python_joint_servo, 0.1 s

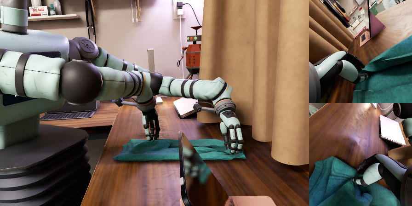R joints 98 -4 -82 75 90 -69 29, 353 249 774, 8 -22 -97, 0 98 -22, 17, tips 13 24 105, 18 53 105, 4 54 105. L joints 52 53 -33 77 112 -59 -25, 622 224 773, 8 -23 -97, -58 78 -23, 17, tips 13 -24 104, 18 -54 106, 3 -53 105. Torso joints 158. Base. Camera 729 -503 1074, -42 88 -21, 91 42 -6
right.servo_j([1.712, -0.068, -1.429, 1.307, 1.570, -1.196, 0.508])
right.gripper.move(0.017)
right.move_thumb(0.013, 0.024, 0.105)
right.move_index(0.018, 0.053, 0.105)
right.move_middle(0.004, 0.054, 0.105)
left.servo_j([0.904, 0.923, -0.581, 1.352, 1.957, -1.038, -0.441])
left.gripper.move(0.017)
left.move_thumb(0.013, -0.024, 0.104)
left.move_index(0.018, -0.054, 0.106)
left.move_middle(0.003, -0.053, 0.105)
torso.move(0.158)
base.move(0.000, 0.000, 0.000)

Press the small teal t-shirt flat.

right.servo_j([1.712, -0.041, -1.437, 1.338, 1.554, -1.128, 0.501])
right.gripper.move(0.023)
right.move_thumb(0.013, 0.021, 0.104)
right.move_index(0.018, 0.058, 0.105)
right.move_middle(0.004, 0.056, 0.105)
left.servo_j([0.938, 0.946, -0.622, 1.375, 1.911, -1.060, -0.367])
left.gripper.move(0.021)
left.move_thumb(0.013, -0.022, 0.104)
left.move_index(0.018, -0.056, 0.105)
left.move_middle(0.003, -0.057, 0.105)
torso.move(0.157)
